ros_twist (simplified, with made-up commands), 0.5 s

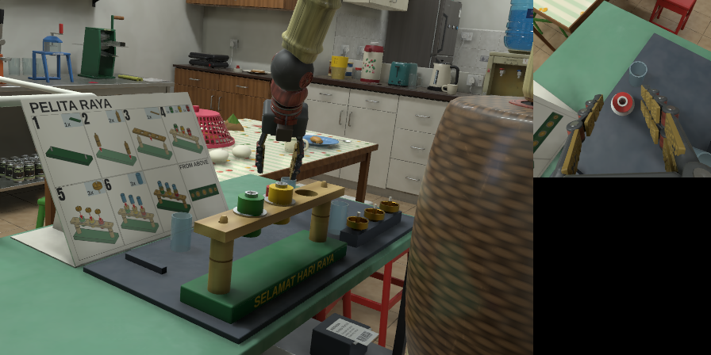R 692 -281 123, 38 -42 -82, -74 -67 0, 62. Camera -76 680 410, 62 -75 -25, -75 -65 9

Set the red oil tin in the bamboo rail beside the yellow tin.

twist: {linear: {x: 0.000, y: 0.000, z: -0.007}, angular: {x: 0.00, y: 0.00, z: 0.00}}
gripper: {position: 0.062}
